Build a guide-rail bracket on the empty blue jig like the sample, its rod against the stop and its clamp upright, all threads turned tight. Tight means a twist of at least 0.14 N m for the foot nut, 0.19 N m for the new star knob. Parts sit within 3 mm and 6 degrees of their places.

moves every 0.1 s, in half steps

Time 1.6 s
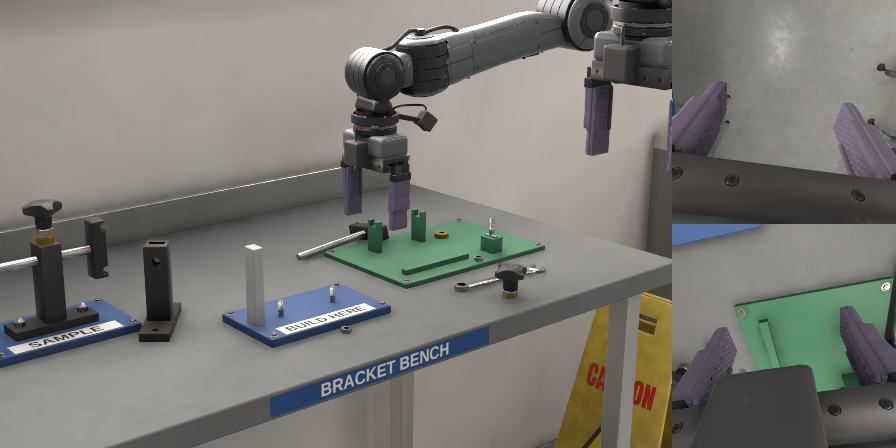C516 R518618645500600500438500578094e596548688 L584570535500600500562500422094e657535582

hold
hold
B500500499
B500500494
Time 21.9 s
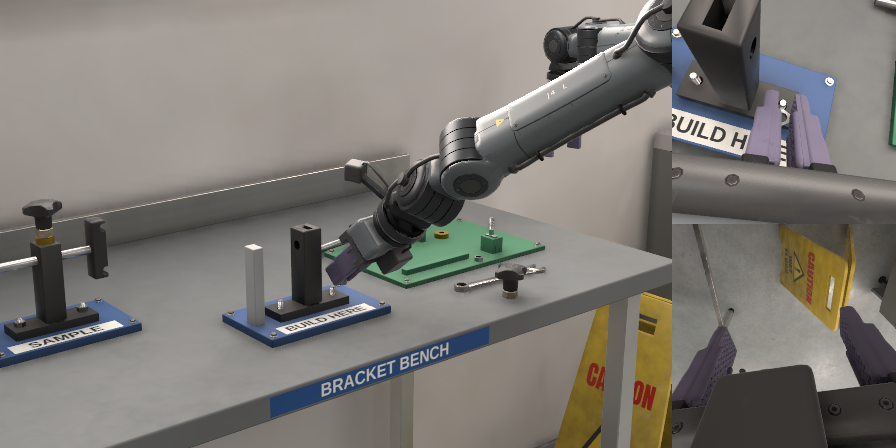C516 R616629808500600500567500574094e672559737 L504626610446566552569500572012e600539550

L489502509
L487502513
L487502513
L489504509
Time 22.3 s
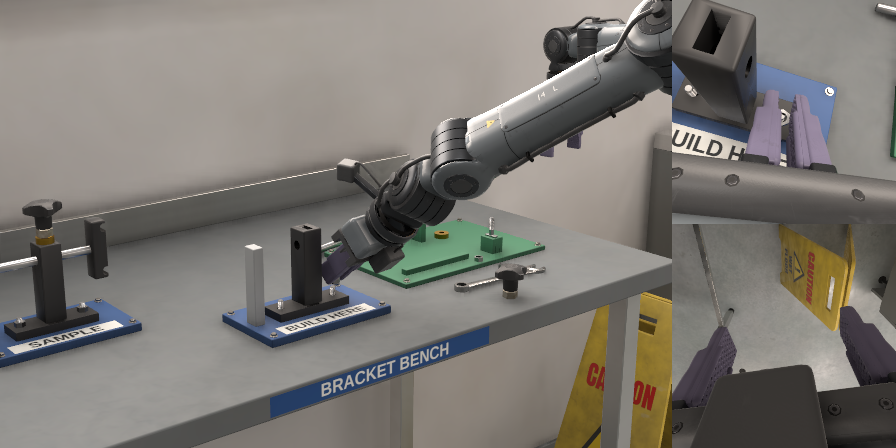C516 R616629808500600500567500574094e672559737 L501627612446566552569500572012e598540552

L496504505
L499504503
hold
hold
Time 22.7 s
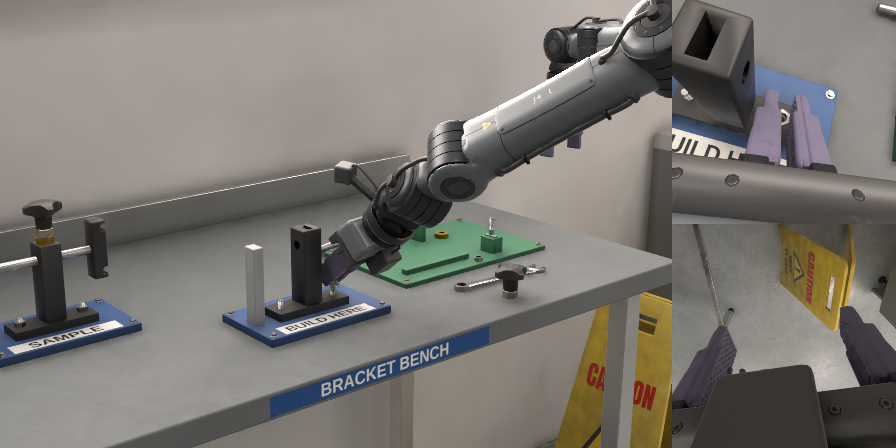C516 R616629808500600500567500574094e672559737 L501628613446566552569500572012e597540553

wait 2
L499502498
L499506498501498502500
L500508500
L501508502
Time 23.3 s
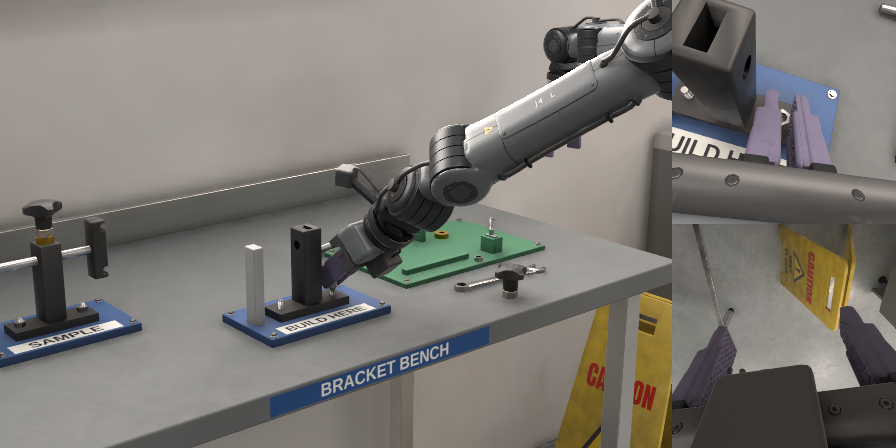C516 R617629808500600500567500574094e672559737 L501629613445566552568500573012e598541553

L500510500
L498508501
L500506500
hold
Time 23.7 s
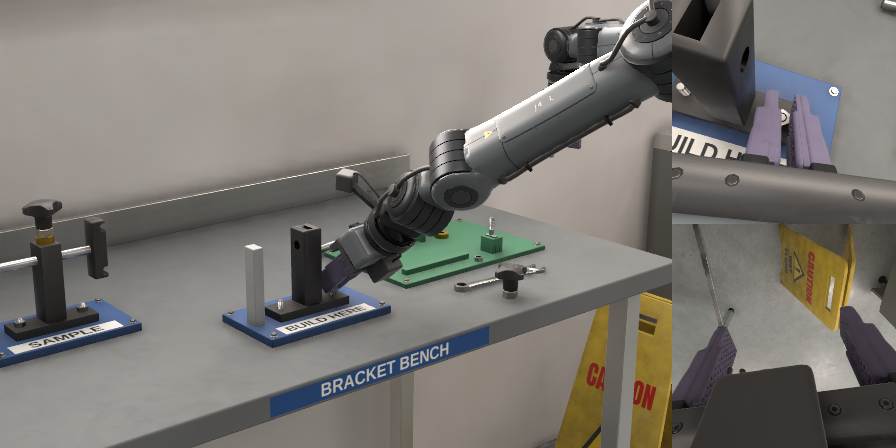C516 R616629808500600500567500574094e672559737 L501630613445566552569500573012e597542554

hold
L497502499500500500510
L497502499500500500505
hold
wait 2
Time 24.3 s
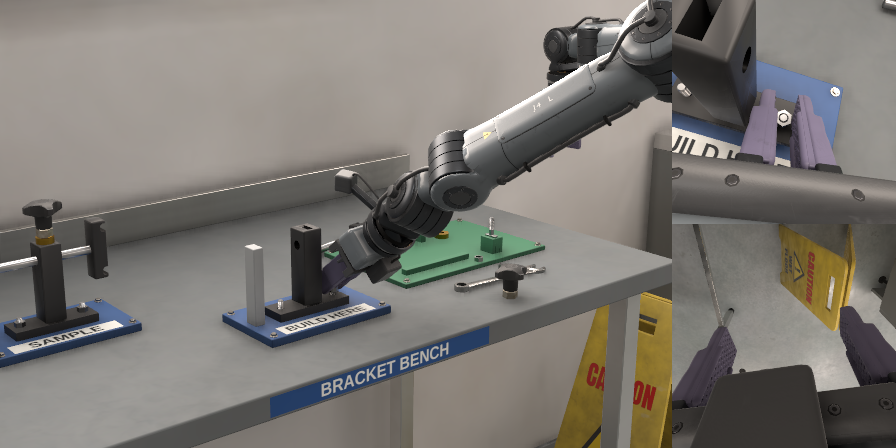C516 R616629808500600500567500574094e672559737 L500630613445566552569500573017e597542554

hold
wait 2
L504500488
L510500478
L513500487
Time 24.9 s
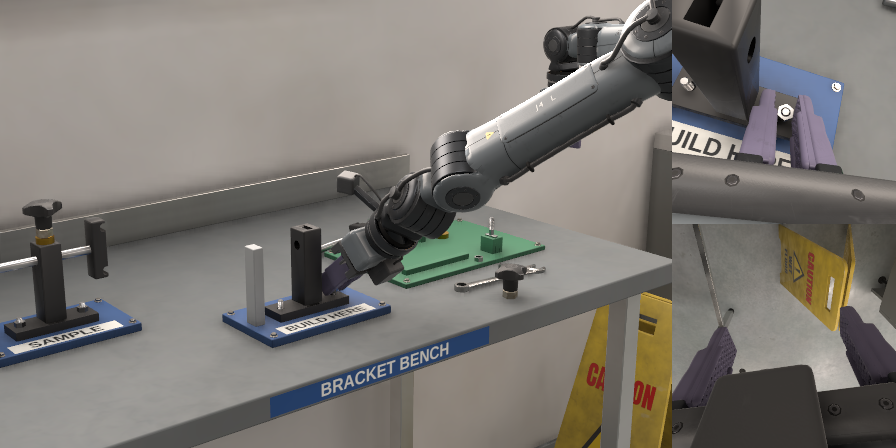C516 R617629808500600500567500574094e672559737 L502631611445566552569499573017e598541553

L509498506
L492500529
L474500539
L471500525
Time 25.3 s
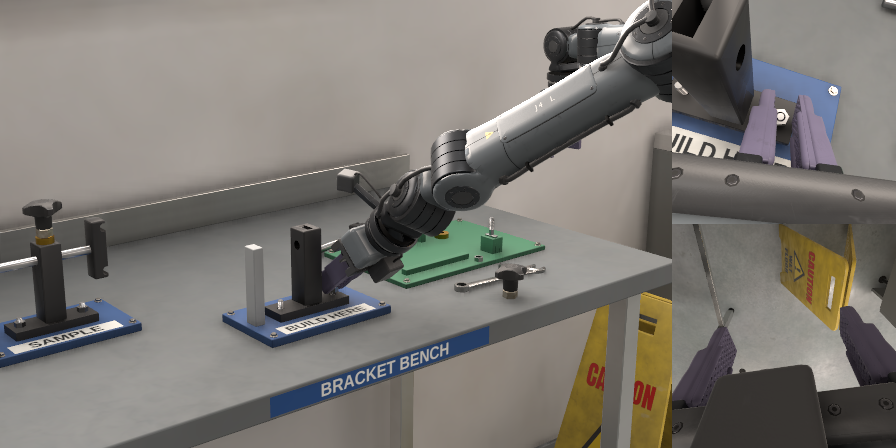C516 R616629807500600500567500574094e672559737 L500630614445566551568500573018e597542555

L480500502
L507502473e509496492
L528500462e526490482
L536506474e526492484
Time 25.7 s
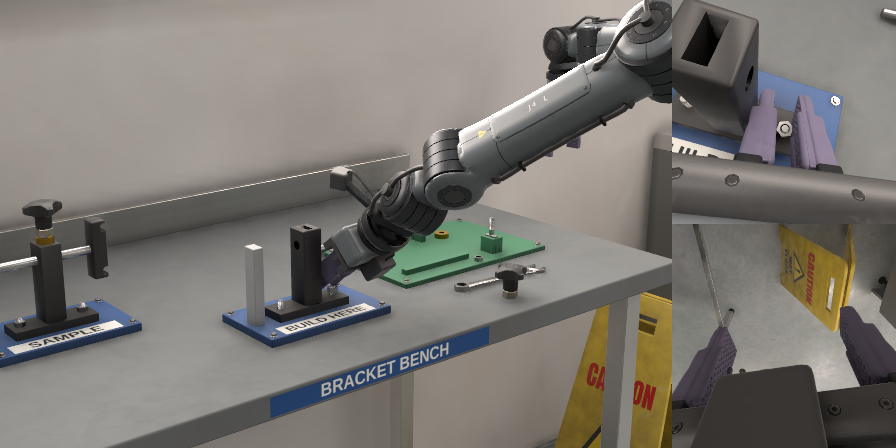C516 R616628808500600500567500574094e672559737 L499629613445564553569499572018e597542554

L529510490e516498495
L494500525e495510510
L468498540e476514522
L469500526e474510518
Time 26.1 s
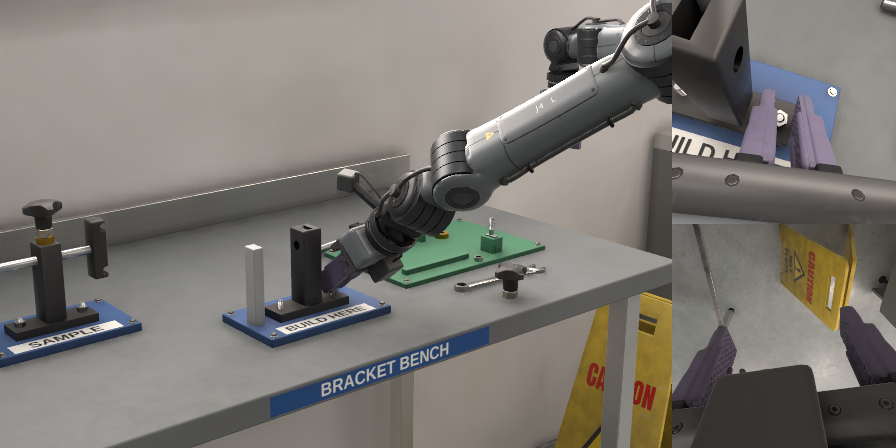C516 R616629807500600500567500574094e672559737 L500630614445566551568500573017e597543555

L483502499e484500505
L508502471e504492488
L527500460e523486479
L533504473
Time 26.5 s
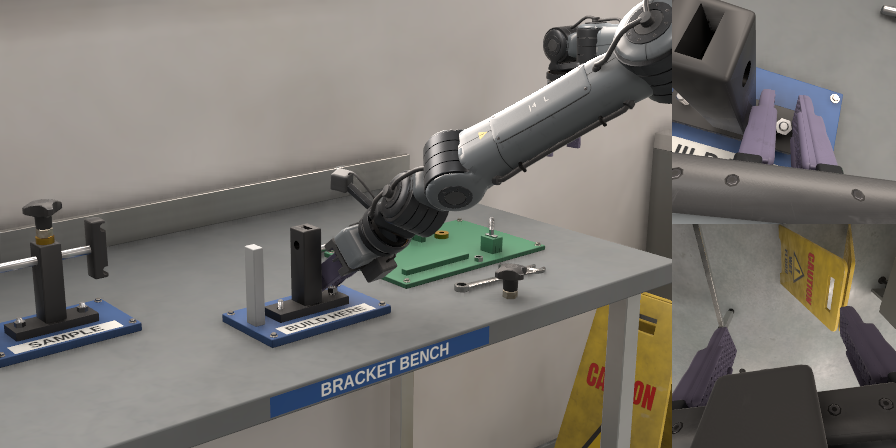C516 R616628808500600500567500574094e672559737 L500630613445565553569499572018e597542554

L522504494
L492498526
L472500538
L471500525
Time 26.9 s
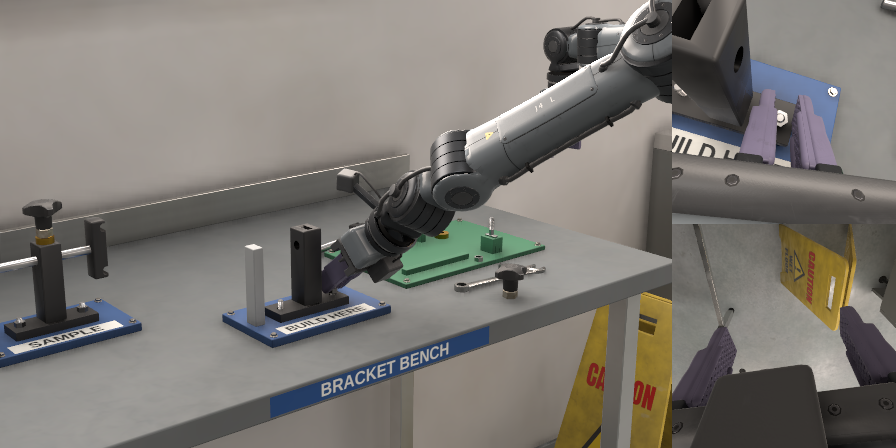C516 R616629807500600500567500574094e672559737 L500630614445566551568500573017e597543555

L483500499
L508502471
L528500462
L534506475
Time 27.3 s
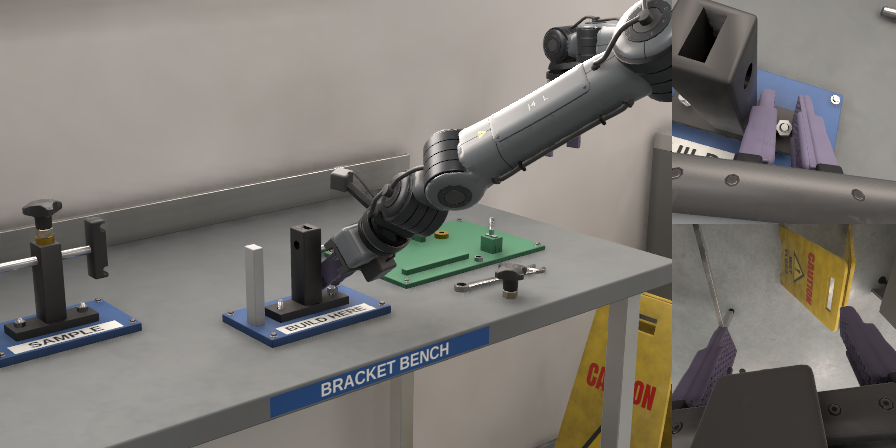C516 R616628808500600500567500574094e672559737 L500630613445565553569499572018e597541554

L524508490
L491498524e498514513
L470500539
L471500525
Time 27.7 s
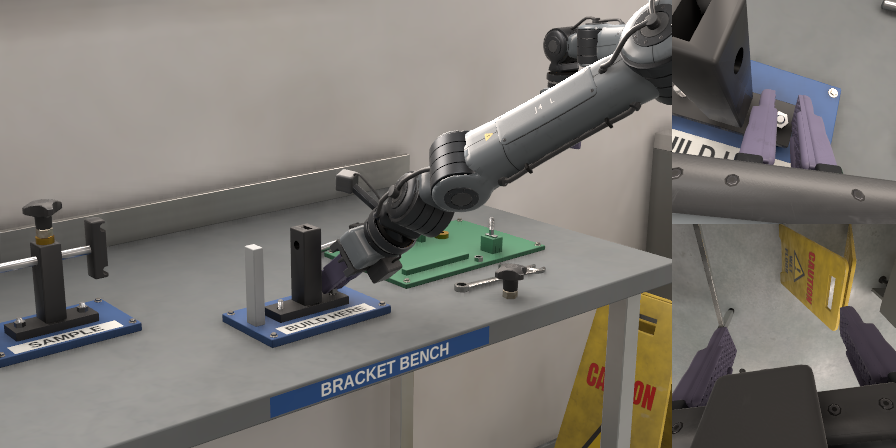C516 R616629807500600500567500574094e672559737 L500631614445566551568500573017e597543555

L485500498
L508500471
L527500463
L531506474
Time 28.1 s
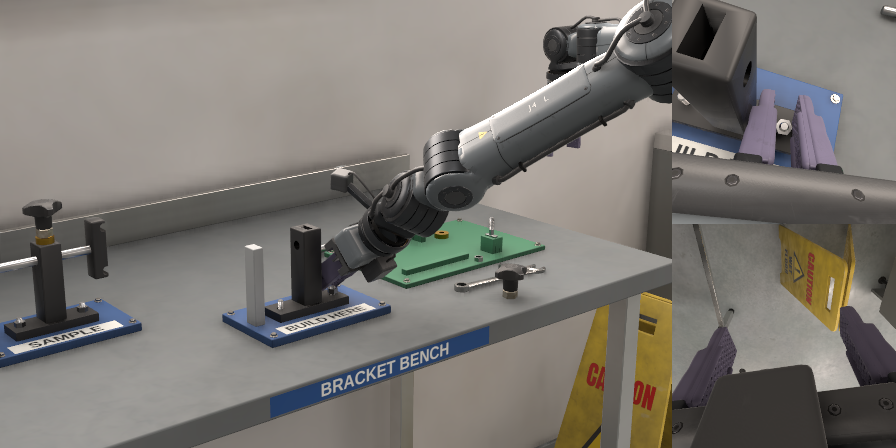C516 R616628808500600500567500574094e672559737 L500630613445565553569499572018e597542554

L524506493
L494498525
L472500538
L471500525
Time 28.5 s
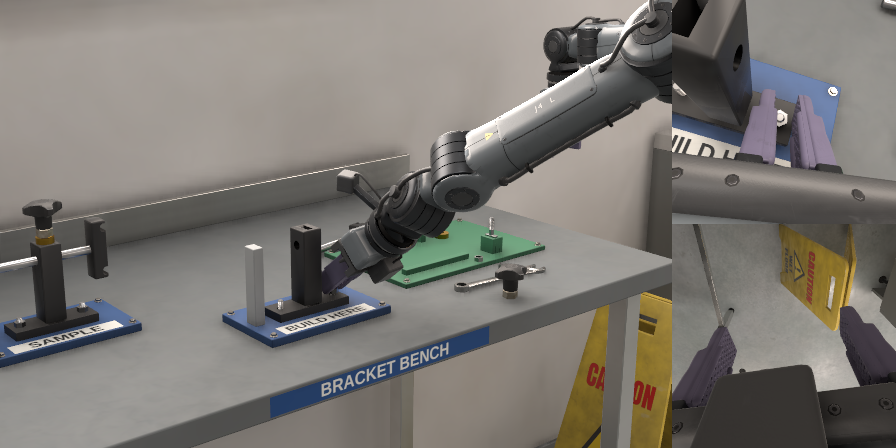C516 R616629807500600500567500574094e672559737 L500631614445566551568500573017e596543555

L483502499
L508502471
L527500463e526490482
L533504473e529494487
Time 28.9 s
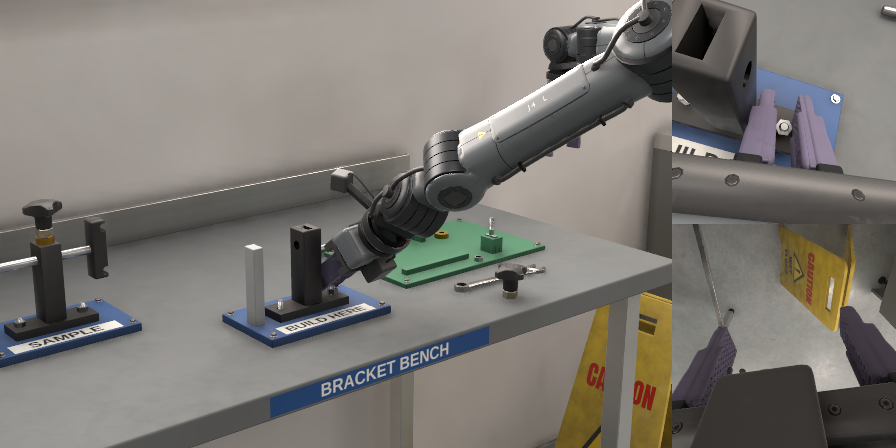C516 R616628808500600500567500574094e672559737 L500630613445565553569499572018e597542554

L524506493
L492500526
L473500540
L471500525
